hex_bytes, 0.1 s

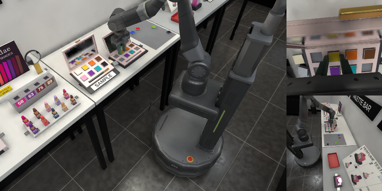R -120 820 1043, 2 100 0, 64 -1 76, 29. Camera 1708, 1 77 64, 100 -1 0

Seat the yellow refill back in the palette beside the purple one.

8017F9801800800800C49
